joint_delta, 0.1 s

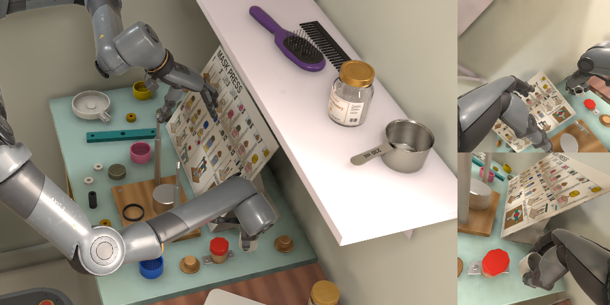R joints 31 35 -27 73 70 -62 -47, 631 -214 56, 0 0 -100, 50 87 0, 38, tips 17 18 124, 26 72 125, 6 73 124, -13 40 61. L joints 77 36 -69 119 48 -97 93, 512 -64 340, 0 0 -100, -100 0 0, 96, tips 17 13 122, 29 -106 123, 6 -107 125, -18 -107 121. Torso joints 712. Base. Camera 139 -1202 1350, 29 67 -68, 94 -32 8

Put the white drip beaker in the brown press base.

R467540518606501461547485t501512498i499492499m500494499r500500499 L500500500501500499501500 B500500500
